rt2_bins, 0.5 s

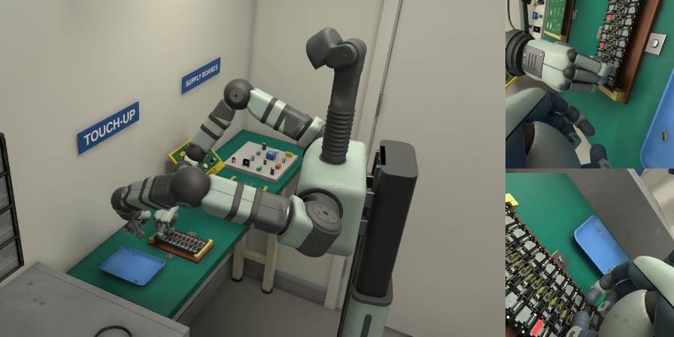R 502 -40 22, 3 10 -99, 26 96 10, 3, tips 15 28 90, 15 52 92, 5 36 62, -8 34 55. L 578 27 76, 39 -10 -92, 39 92 6, 4, tips 14 -27 91, 15 -52 92, 5 -36 62, -8 -34 55. Base. Camera 89 1257 1049, 11 -86 -49, -98 -18 8

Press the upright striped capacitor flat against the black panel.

0 128 128 127 128 128 128 243 128 128 128 128 128 128 128 128 128 128 128 128 128 128 128 128 128 128 242 128 128 128 128 128 128 128 128 128 128 128 128 128 128 128
